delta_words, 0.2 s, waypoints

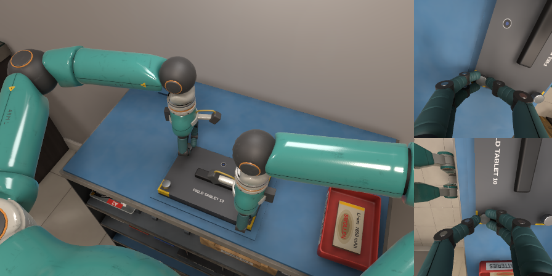R 61 647 290, 0 100 0, 35 0 94, 8, tips 0 -13 145, 12 12 146, -12 13 147. L -70 648 477, 0 100 1, -15 1 -99, 8, tips 0 13 145, 12 -12 146, -12 -12 146. Base. Camera 700, -3 79 61, 100 4 0

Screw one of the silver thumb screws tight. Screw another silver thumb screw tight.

R left 1 cw 29 close 8t500515493i500488495m500487495 L left 2 away 1 cw 29 close 8t500487494i500511495m500511495 B500500500
